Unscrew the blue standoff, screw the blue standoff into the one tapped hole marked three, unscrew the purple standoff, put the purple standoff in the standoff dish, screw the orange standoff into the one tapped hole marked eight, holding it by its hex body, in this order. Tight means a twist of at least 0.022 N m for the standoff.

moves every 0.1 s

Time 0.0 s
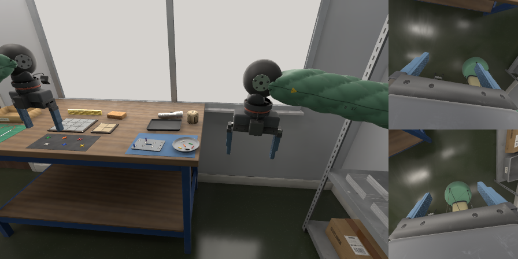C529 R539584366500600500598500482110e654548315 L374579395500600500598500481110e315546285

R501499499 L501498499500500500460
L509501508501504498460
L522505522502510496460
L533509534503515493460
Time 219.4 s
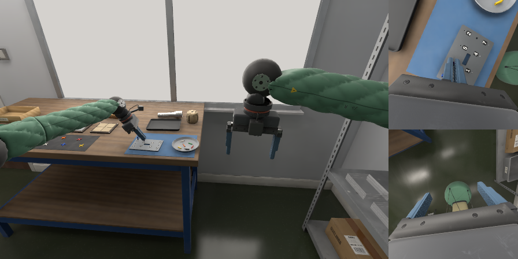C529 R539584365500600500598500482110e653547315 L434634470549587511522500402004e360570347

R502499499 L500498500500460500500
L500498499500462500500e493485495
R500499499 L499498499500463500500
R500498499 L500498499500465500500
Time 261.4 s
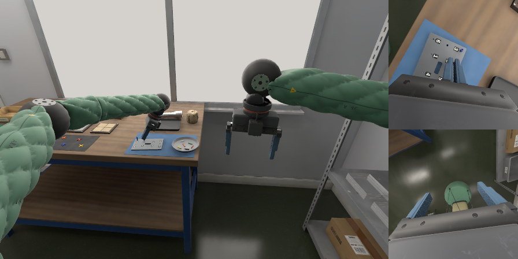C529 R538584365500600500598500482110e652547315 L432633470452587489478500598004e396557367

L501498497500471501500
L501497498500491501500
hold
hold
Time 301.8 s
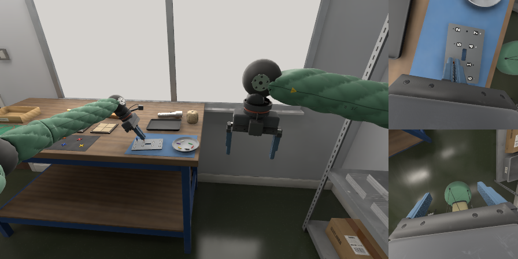C529 R539584366500600500598500482110e653547315 L433633470550586495490500400004e365578350

L502499498500549500500
L502498498500541500500
L502498498500522500500
hold
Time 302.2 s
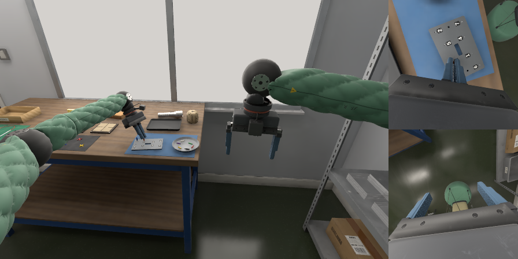C529 R539585365500600500598500482110e652547314 L433633470543586473446500416004e382577360

L500498498
L501498498
R501499499 L501498498500500500510
L501498498500500500509
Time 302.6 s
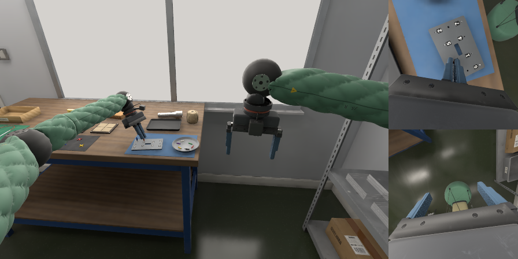C529 R539584365500600500598500482110e653547315 L433633470543586473446500416004e382577360

hold
hold
L501498499500491500500e504498501
L501498499500471501500
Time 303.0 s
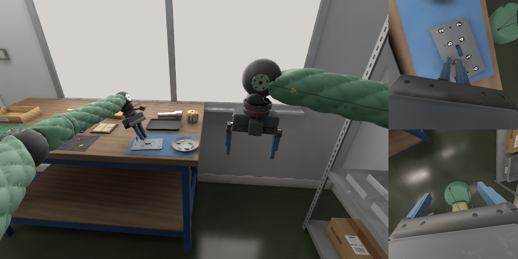C529 R539584365500600500598500482110e652547314 L433633470545587478456500410013e380576359

L499497500500455501500e462502478
L499498499501450500500e459498475
L501496500501451499500e466481479
L501497500501455499500e475474484
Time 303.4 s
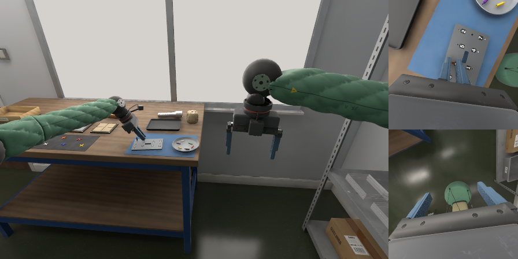C529 R539584365500600500598500482110e653547315 L434633471548587512525500403013e361571347

L501497500500459499500
L500499500500461500500e491486493
L500498500500463500500
L500497499500465500500
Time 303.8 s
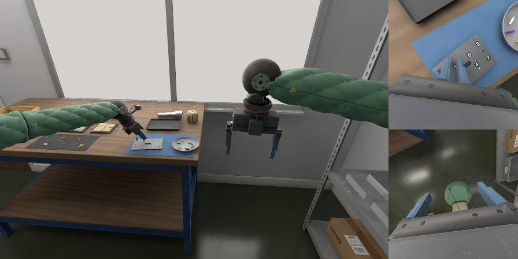C529 R539584366500600500598500482110e653547315 L433633471534587536572500431013e353562342

L499498499500465500500e506487504
L500498499501465500500
L501497499501465500500e516483513
L500498499500464500500
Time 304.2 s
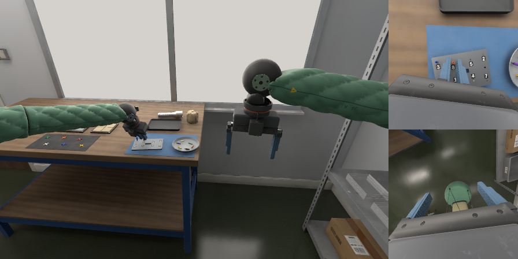C529 R539584366500600500598500482110e653548315 L433633471512586549597500476013e354555343

L500497499500463500500
L500499498500460500500e528496521
L499498499500457500500
L500497499500452500500
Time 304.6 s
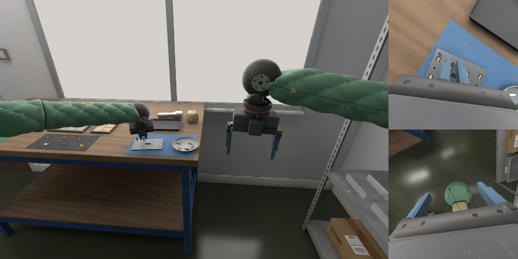C529 R539584366500600500598500482110e653547315 L432633471483587547594499535013e362551349

L500498497499446500500e550503532
L500498497500444501500
L501497497500443501500e558510531
L500499496499443500500
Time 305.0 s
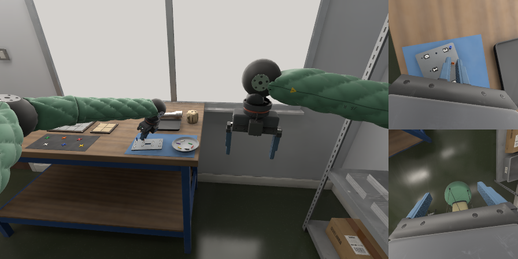C529 R539585366500600500598500482110e652548315 L432633471454587519538500593013e380552360

L501497497500444500500e559519526
L501499496500443500500
L502497497500445500487e559523521
L501499496499462501500
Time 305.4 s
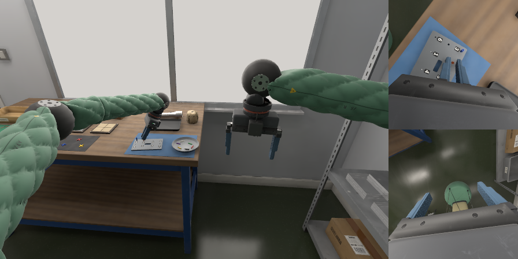C529 R538584365500600500598500482110e652547315 L432633470455587480459500591008e399558368

L501497497500484501500
hold
L500498498500502500500
L500498499500520500500
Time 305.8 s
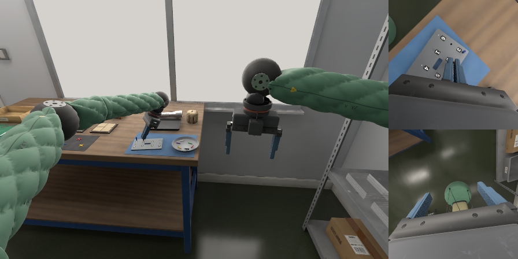C529 R539584365500600500598500482110e652547315 L432633470455587478457500590004e402559369

L501498500500541500500
L500498500500553500500e471490490
L500498500500557500500
L500498500499558499500e462490483
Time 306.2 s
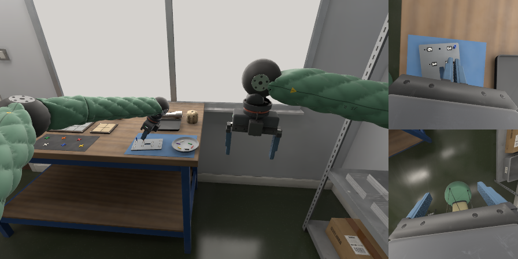C529 R538584365500600500598500482110e652547315 L431633470452586516532500595004e386554363

L501498500499557499500
L501498500499557500500e461500479
L501498500500557500500
L501498500500554500500e468503480
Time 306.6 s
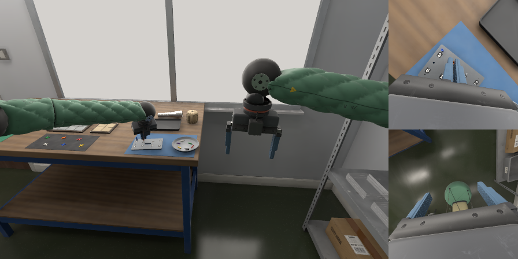C529 R539584366500600500598500482110e652547315 L432633471480587546592500539004e367551352

L501498499500547500500e479499486
L502499499500543500500
R502499499 L502498499500539500500
L500498499500535500500e493512496
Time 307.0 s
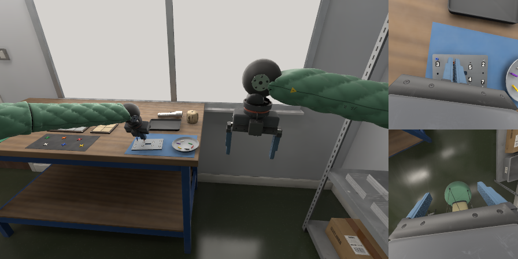C529 R539584366500600500598500482110e653548315 L433633471507587549599500486004e356552345

L500499499500534500500
L500499499500534500500
Re497505503 L501499499500534500500e504517504
Re497505503 L501498499500533500500e507524506
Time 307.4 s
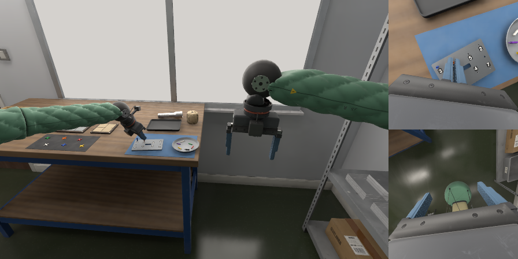C529 R539585366500600500598500482110e653548315 L433633471533587538576500434004e353557342

L501498499500534500500e511538509
L501498499500536500500e516546511
L501498498501538499500e523549515
L501499498500541499500
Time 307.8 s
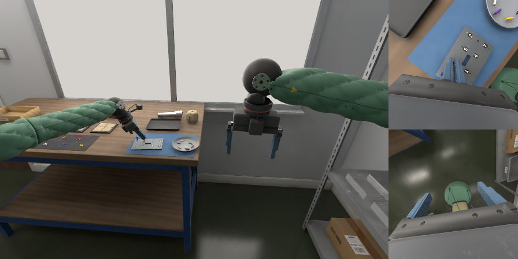C529 R539584366500600500598500482110e653548315 L433633471548586515531500405004e356572344

L501499497500545500500
L501499498501547501500
L501499498501548500500
L501498498500546500500
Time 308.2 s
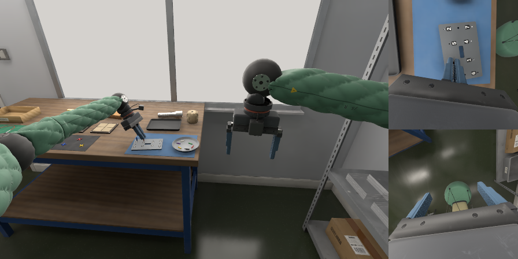C529 R539584366500600500598500482110e653548315 L433633470547586481463500407004e373577355

L502498498500531500500
L502498499501512501500
R499498498
R499498498
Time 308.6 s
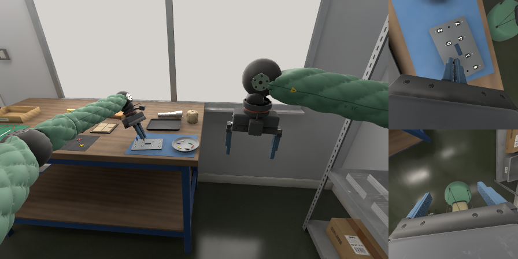C529 R539584365500600500598500481110e652547315 L433633470542586473446500416004e382577360

L502498499500500500510
L501498499500500500509
R502499499
hold
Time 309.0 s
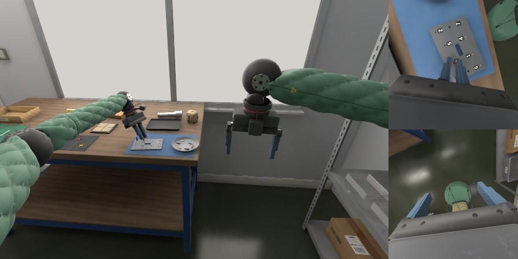C529 R539584365500600500598500482110e653547315 L433633470542586473446500416013e382577360

L500497498501496500500e509498506
L500498499501479500500e487498494
L500498499500460500500
L499498499500450500500e458502475
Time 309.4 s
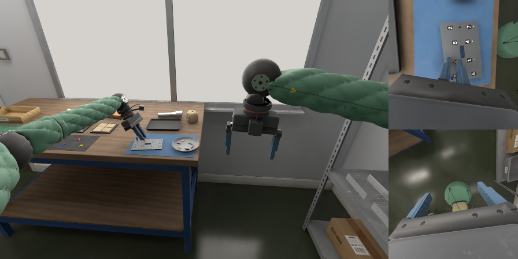C529 R539584365500600500598500482110e652547315 L433634470549587491482500402013e372576354

L501497500501450500500e463489477
R502499499 L501496500501452500500e472474484
L501497500500458499500e482475488
L500498500500461499500
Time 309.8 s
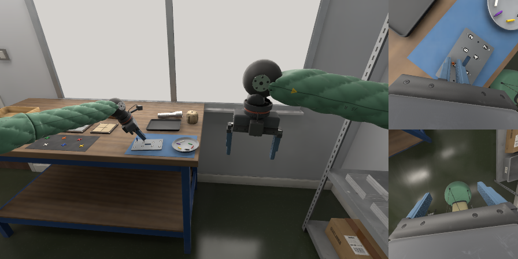C529 R539585366500600500598500482110e653548315 L433633471544587523547500411013e356566345

L500499499500463500500
L500498499500464500500e499487500
L500498499500466500500
L500497499501465500500
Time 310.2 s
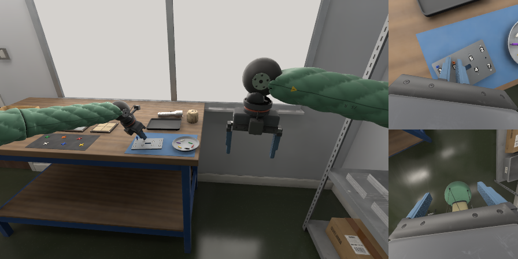C529 R539584366500600500598500482110e653547315 L433633471529587540581500442013e353558342

L500497499501465500500e514485512
L500498499500464500500
L500497499500464500500e522490517
R500500499 L500500498500461500500
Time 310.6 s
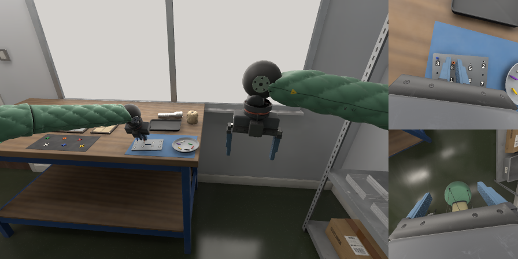C529 R539585366500600500598500482110e653548315 L433634471505587550600500491013e356553345

L500497499500459500500e531498523
L500497499500454500500
L499497498500448501500e547501531
L500499497499445501500e555502533
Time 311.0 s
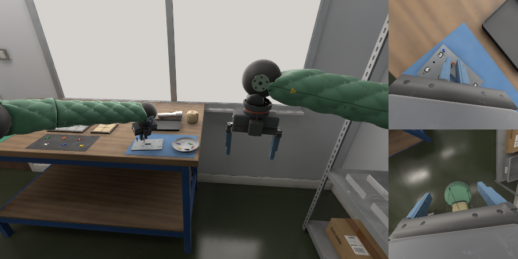C529 R539585366500600500598500482110e653548315 L432633471469587539578500562013e368551353

L501497497500443500500
L501498497500442500500e560515531
L500498497499443500500
L501497496499442500500e562521526
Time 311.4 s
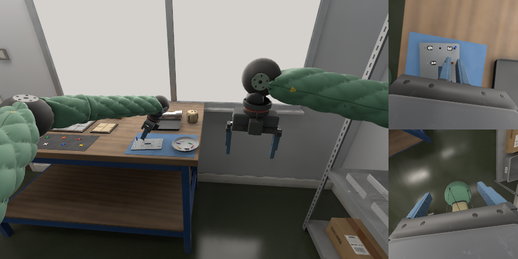C529 R539584366500600500598500481110e652547315 L431633471451587503506500600013e388554364

L501499496500443501500e559525521
L502498497500453501487e553524517
L501499497500476500500
L500497497500493500500
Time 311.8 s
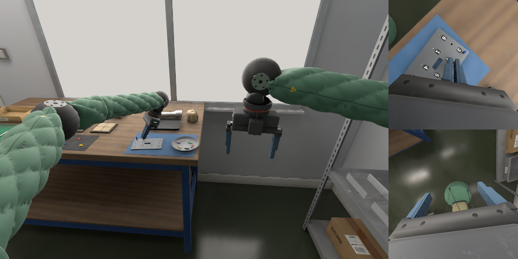C529 R538584365500600500598500482110e652547314 L431633470456587476454501589004e402559369

hold
L500498499500511500500
L500498500500533500500
L500497500500550500500e475487491
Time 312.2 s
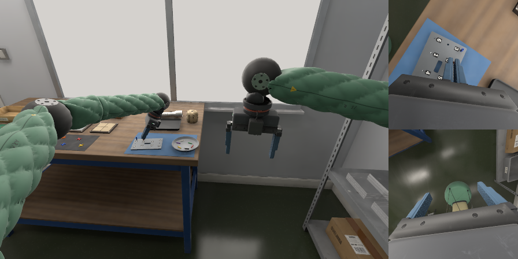C529 R538584365500600500598500482110e652547314 L431633470451586491483500599004e398557367

L500498500500557500500
L501498500500556500500
L501498500500555499500e462495482
L501498500499557499500
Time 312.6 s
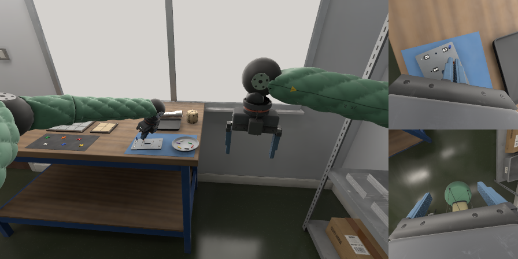C529 R538584365500600500598500482110e652547315 L432632471461587531561500579004e378551359

L501498500499557500500e462502479
L501499499500555500500
L501498499500548500500e474500482
L501499499500545500500e481500486
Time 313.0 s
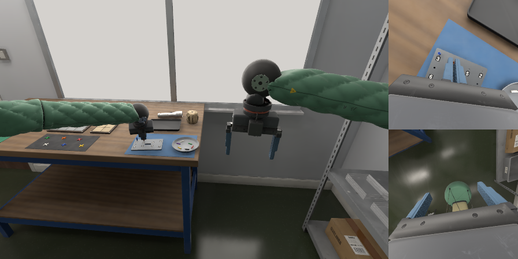C529 R539584366500600500598500482110e653547315 L433633471493587549599500513004e362550349

L502498500500541500500
L501498500500536499500
L500498499500535499500e493513495
L500498499500535500500
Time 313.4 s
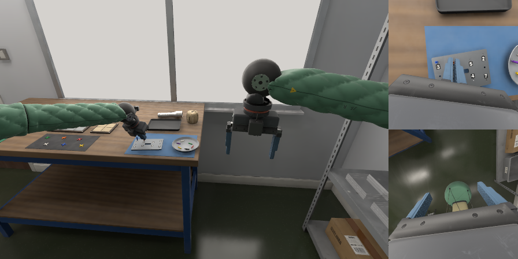C529 R539584366500600500598500482110e653548315 L433633471520587546592500460004e354553343

L501498499500534500500
L502498499500533500500e504527505
L501498499500534500500e508539506
L501498498500535500500e513546509
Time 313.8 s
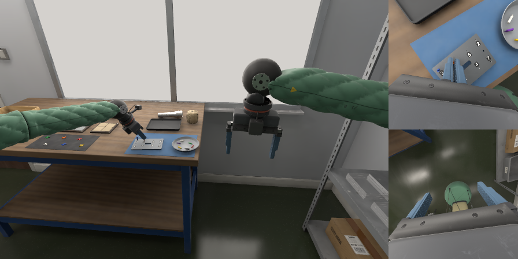C529 R539584366500600500598500482110e653547315 L433633471539587530561500421004e353562342

L501498498500537499500e521547513
L501499498500540499500
R501499498 L501499498501543500500
L501498498501546501500
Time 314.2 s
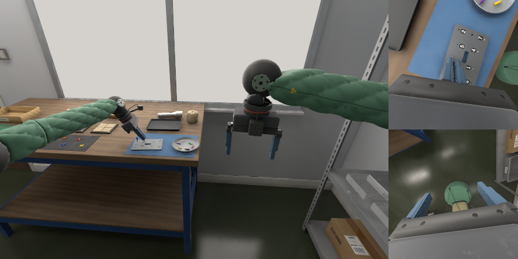C529 R539585366500600500598500482110e653548315 L433633470550586502504500400004e361576348

L501498498501548501500
L501498498500549500500
L501498498500538500500
L502498498501518501500
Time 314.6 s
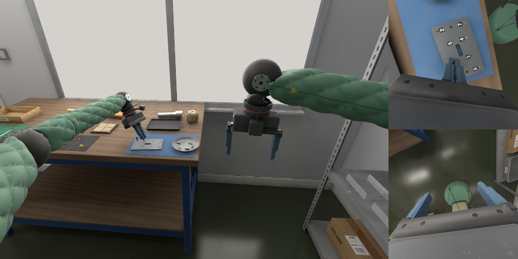C529 R539585365500600500598500482110e652548314 L433633470543586473447500415004e381577359

hold
R499498498 L500498498
R501498498 L502498498
R501499499 L501498498500500500510
